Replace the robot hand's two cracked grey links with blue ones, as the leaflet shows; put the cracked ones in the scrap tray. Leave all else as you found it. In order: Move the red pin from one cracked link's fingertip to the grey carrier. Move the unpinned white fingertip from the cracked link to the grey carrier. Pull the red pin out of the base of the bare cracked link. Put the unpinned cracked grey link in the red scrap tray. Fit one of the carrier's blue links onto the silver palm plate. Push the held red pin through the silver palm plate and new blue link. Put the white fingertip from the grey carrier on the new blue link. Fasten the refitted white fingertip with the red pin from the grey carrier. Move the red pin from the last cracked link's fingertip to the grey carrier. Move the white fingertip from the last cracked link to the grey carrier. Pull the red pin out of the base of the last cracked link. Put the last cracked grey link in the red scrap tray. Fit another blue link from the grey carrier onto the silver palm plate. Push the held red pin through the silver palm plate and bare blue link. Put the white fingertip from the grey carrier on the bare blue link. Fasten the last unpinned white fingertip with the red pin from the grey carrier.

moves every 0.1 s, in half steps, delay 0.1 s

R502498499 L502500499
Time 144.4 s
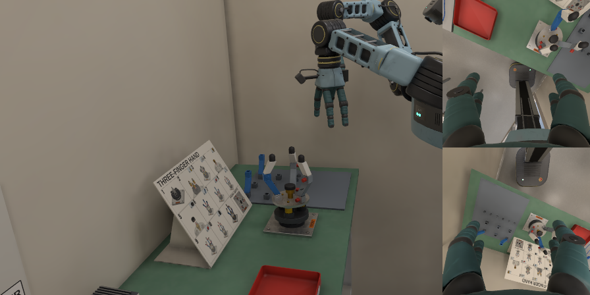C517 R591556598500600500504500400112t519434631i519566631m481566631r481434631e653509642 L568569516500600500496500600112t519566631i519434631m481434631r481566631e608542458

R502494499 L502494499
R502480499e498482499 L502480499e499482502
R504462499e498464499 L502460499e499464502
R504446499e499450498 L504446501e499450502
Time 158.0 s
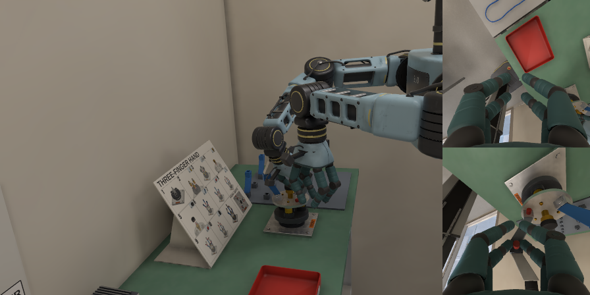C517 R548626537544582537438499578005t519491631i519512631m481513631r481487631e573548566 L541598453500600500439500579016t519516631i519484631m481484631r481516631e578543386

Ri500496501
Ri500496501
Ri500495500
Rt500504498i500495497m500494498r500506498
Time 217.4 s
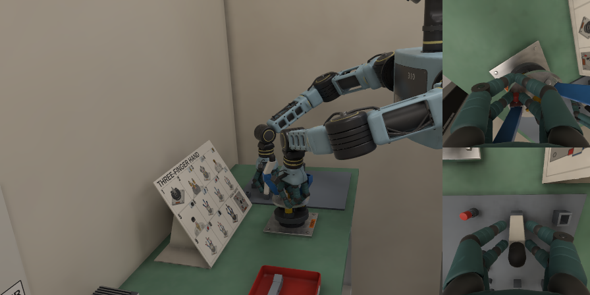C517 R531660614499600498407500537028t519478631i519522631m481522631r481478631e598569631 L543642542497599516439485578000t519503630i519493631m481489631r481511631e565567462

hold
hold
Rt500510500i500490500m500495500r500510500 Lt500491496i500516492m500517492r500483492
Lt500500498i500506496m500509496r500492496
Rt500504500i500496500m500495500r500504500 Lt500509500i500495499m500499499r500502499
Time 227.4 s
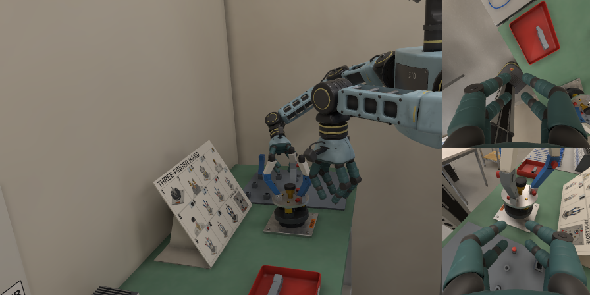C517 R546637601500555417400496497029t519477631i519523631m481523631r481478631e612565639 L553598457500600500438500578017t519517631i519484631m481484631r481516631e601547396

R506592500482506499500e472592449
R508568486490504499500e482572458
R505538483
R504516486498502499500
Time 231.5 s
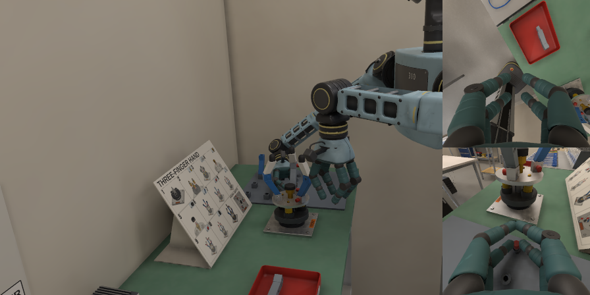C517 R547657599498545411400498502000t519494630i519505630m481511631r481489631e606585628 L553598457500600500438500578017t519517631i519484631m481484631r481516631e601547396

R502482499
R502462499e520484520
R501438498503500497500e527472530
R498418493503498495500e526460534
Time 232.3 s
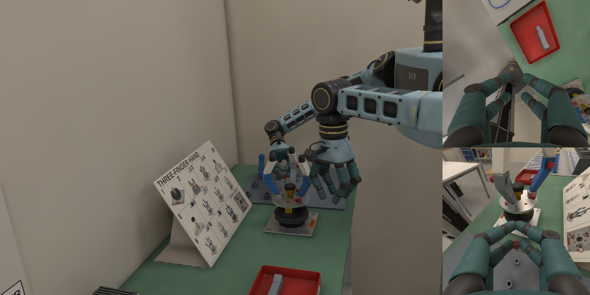C517 R545634595503548412400506499000t519494630i519505630m481511631r481489631e612575636 L553598457500600500438500578017t519517631i519484631m481484631r481516631e601547396

R469360442507488473500
R468364434509486471500
R465372421512486468500
R464380408519486468500
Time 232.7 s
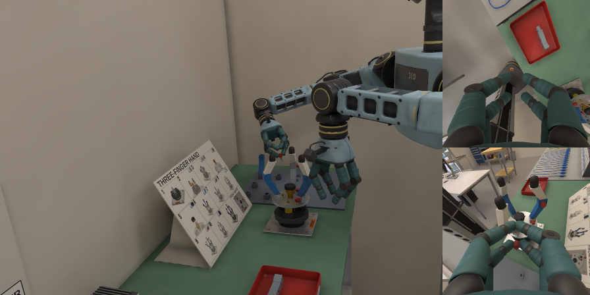C517 R540610585518551416403522493000t519494630i519505630m481511631r481489631e607569636 L553598457500600500438500578017t519517631i519484631m481484631r481516631e601547397

R462396393528488464500e396470440
R463412379539490463500e386458423
R466442367552496460500e388450407
R472474361564504461500
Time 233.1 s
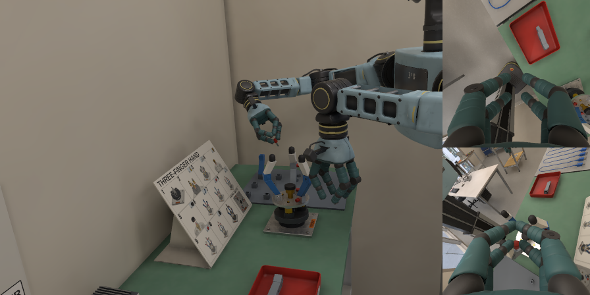C517 R534595570534558426410542492000t519494630i519505630m481511631r481489631e590564627 L553598457500600500438500578017t519517631i519484631m481484631r481516631e601547397

R483510365573510465500
R493540374578516471500
R502570387581522476500
R512592400582524478500
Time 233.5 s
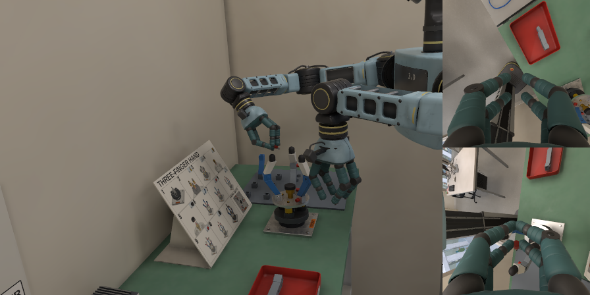C517 R530594546547574453422560516000t519494630i519505630m481511631r481489631e573557607 L553599456500600500438500579017t519517631i519484631m481484631r481516631e601547396

R522610415581526482500
R533616430578526485500
R543608455569524489500
R551590480556518492500e503526439
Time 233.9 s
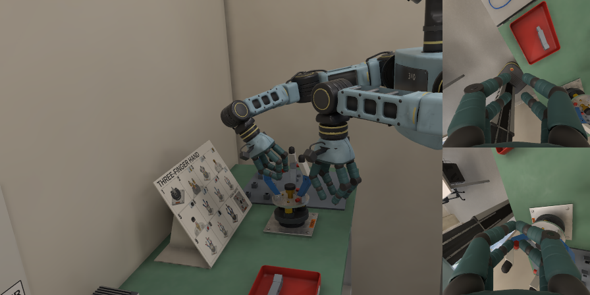C517 R534615530554584489436549560000t519494630i519505630m481511631r481489631e567559583 L553599456500600500438500578017t519517631i519484631m481484631r481516631e601547396

R552558507534512496500e502516494
R550530523519506499500
R535510524
hold
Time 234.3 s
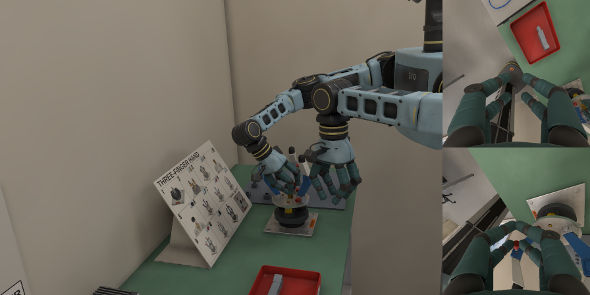C517 R542625531555583503442536573000t519494630i519505630m481511631r481489631e567562579 L553599456500600500438500578017t519517631i519484631m481484631r481516631e601547396

hold
R502500501
hold
hold
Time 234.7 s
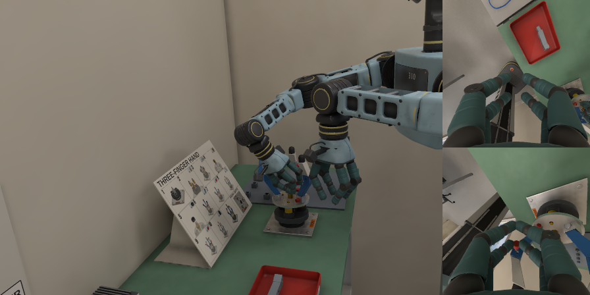C517 R543625531556583503442536573000t519494630i519505630m481511631r481489631e567562581 L553599456500600500438500579017t519517631i519484631m481484631r481516631e601547396

hold
R510498509
R515498512
R517498515500498500500
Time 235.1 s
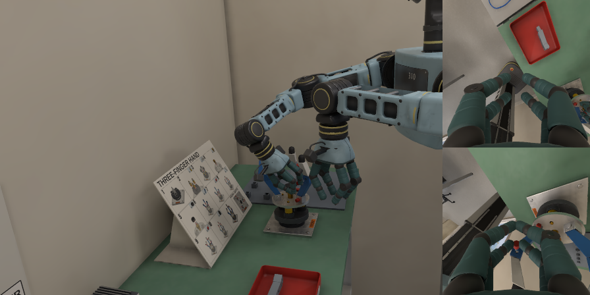C517 R544625532556583503442536573000t519494630i519505630m481511631r481489631e567562582 L553599456500600500438500579017t519517631i519484631m481484631r481516631e601547396

R517498515
hold
R509500506
hold
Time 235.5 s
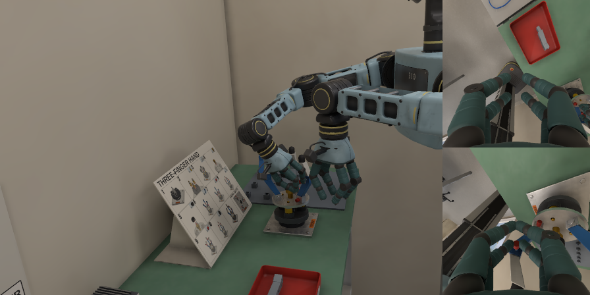C517 R546625534556583504441536573000t519494630i519505630m481511631r481489631e567562586 L553599456500600500438500579017t519517631i519484631m481484631r481516631e601547396

hold
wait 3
R503498505
R503500505
hold
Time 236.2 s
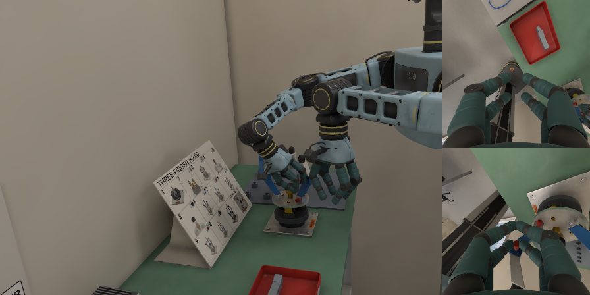C517 R546625534556583504442536573000t519494630i519505630m481511631r481489631e567562586 L553599456500600500438500578017t519517631i519484631m481484631r481516631e601547396

hold
hold
R508498508
R513498512
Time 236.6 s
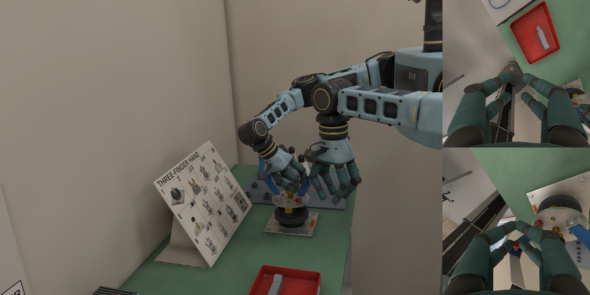C517 R546625534556583504442536573000t519494630i519505630m481511631r481489631e567562586 L553599456500600500438500578017t519517631i519484631m481484631r481516631e601547396

R517498515
R519500515
R513500512
hold
